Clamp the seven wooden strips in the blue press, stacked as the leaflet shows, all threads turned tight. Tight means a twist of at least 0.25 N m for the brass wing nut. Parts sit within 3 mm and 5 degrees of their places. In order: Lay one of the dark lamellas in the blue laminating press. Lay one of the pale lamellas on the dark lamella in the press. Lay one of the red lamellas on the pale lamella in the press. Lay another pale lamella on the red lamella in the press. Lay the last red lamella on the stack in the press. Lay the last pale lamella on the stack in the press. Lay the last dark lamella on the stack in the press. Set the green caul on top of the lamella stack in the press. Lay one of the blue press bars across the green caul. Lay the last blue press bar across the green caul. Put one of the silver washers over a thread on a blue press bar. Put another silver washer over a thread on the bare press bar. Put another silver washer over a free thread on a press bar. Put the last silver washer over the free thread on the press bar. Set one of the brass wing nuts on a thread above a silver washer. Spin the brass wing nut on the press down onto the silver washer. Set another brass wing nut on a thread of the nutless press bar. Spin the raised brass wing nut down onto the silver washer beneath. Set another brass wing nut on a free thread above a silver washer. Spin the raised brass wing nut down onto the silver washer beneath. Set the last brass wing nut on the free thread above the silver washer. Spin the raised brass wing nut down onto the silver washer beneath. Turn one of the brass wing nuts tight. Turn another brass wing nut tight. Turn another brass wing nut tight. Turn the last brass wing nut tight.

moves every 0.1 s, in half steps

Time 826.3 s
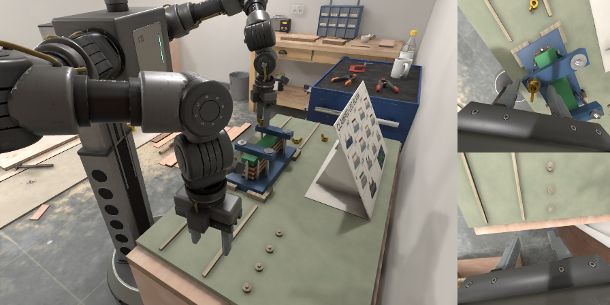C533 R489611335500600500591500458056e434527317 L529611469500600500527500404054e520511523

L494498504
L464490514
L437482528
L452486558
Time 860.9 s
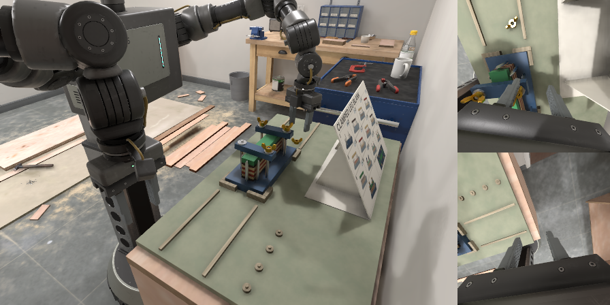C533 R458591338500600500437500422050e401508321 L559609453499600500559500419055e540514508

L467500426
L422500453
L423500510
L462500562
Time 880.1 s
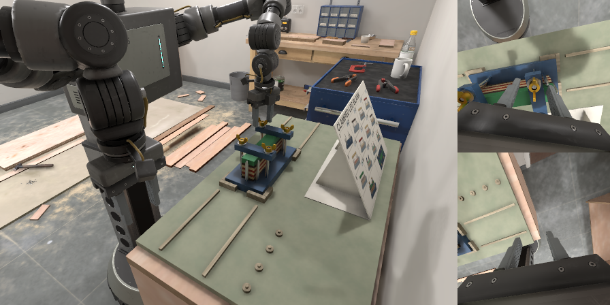C533 R458591338500600500437500422050e402508321 L529613469500600500583500556054e542516522

hold
L500500500500500500492
hold
L500500500500500500492
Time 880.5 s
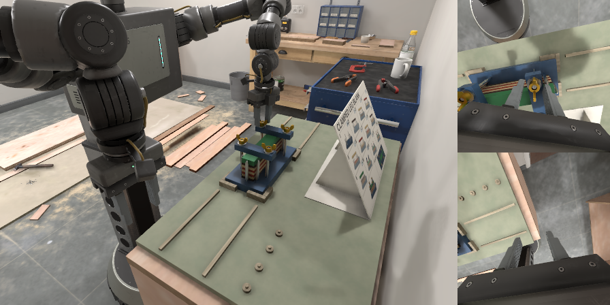C533 R458591338500600500437500422050e402508321 L529613469500600500583500556038e542516522

hold
L500498500500500500492
hold
L500500500500500500492
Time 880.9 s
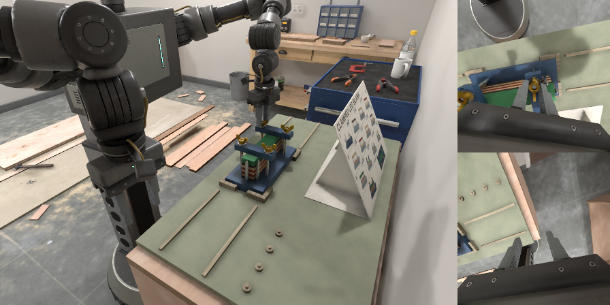C533 R458591338500600500437500422050e402508321 L529612469500600500583500556022e542516522

hold
L498500499
hold
L498500499500508500492
L498500499500546500500
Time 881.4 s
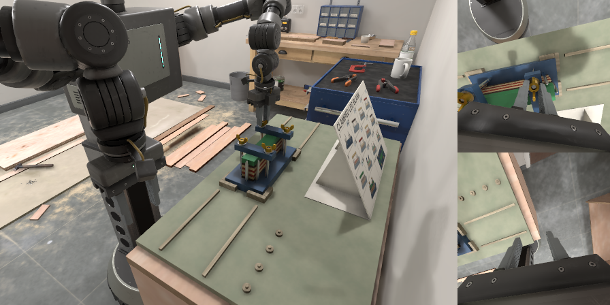C533 R458591338500600500437500422050e402508321 L529612469500600500586500552019e542516522

L498500499500588500500
L498500499500614500500e497490497
L498500499500620500500
L498500499500622500500
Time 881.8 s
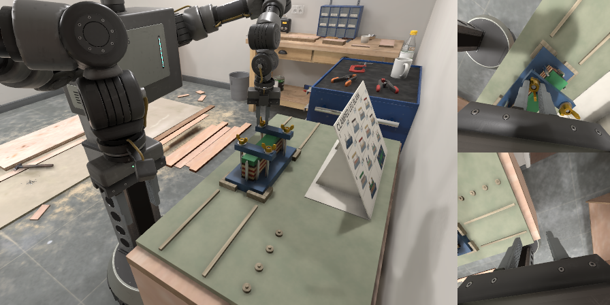C533 R458591338500600500437500422050e402508321 L529613469500600500598500478019e542514521

L498500499500622500500e497490497
L500500500500620500500
L501500498500622500500
L501500498500622500500e496490494
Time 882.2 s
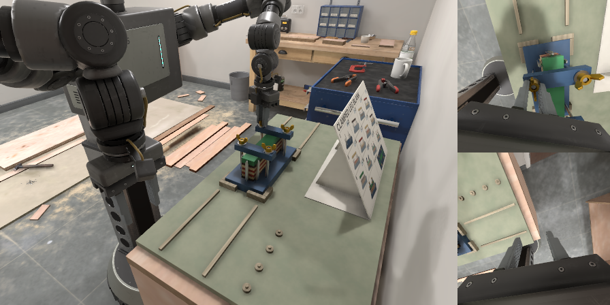C533 R458591338500600500437500422050e402508321 L529613469500600500549500413019e541513521

L501500498500620500500
L501500498500620500500
L501500498500622500500e496492494
L501500498500622500500
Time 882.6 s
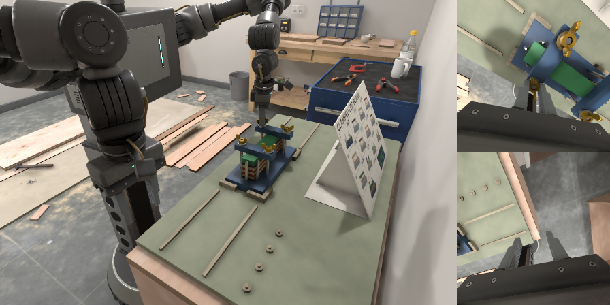C533 R458591338500600500437500422050e402508321 L529613469500600500469500405019e541511520

L501500498500622500500
L502500496500622500500e497490492
L502500496500620500500
L500500496500620500500
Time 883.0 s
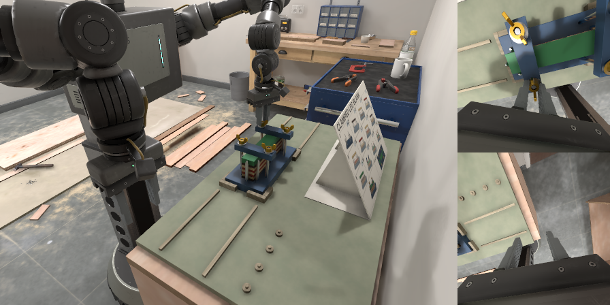C533 R458590338500600500437500422050e402508321 L529613470500600500409500459019e540509519

L500500496500622500500e496490494
L500500496500622500500
L500500496497622501500e503510508
L500500496499620502500
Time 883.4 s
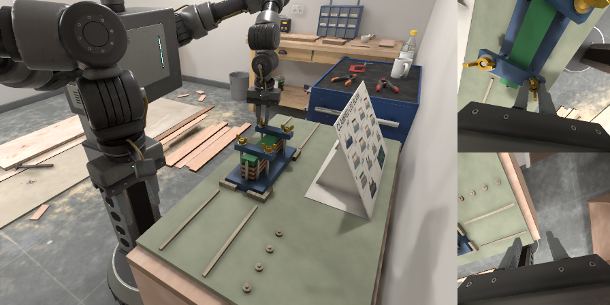C533 R458591338500600500437500422050e402508321 L529613470500600501408500540019e540508519

L500500496499614502500
L499500497498576499500
L497500497498532499500
hold
